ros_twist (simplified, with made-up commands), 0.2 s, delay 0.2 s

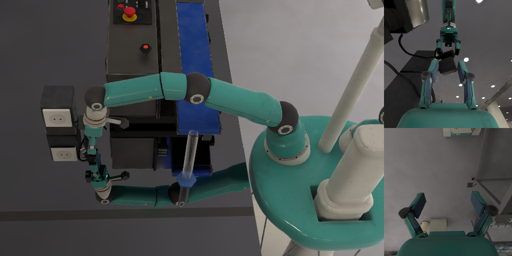R 525 -196 300, 0 0 -100, 0 100 0, 96. L 39 811 44, 1 11 -99, -100 3 -1, 44. Camera -933 682 1380, 61 -12 -78, -7 -99 9

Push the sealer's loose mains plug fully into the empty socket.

right_twist: {linear: {x: 0.000, y: 0.000, z: 0.000}, angular: {x: 0.00, y: 0.00, z: 0.00}}
right_gripper: {position: 0.096}
left_twist: {linear: {x: -0.093, y: -0.076, z: -0.004}, angular: {x: 0.01, y: 0.00, z: -0.11}}
left_gripper: {position: 0.034}
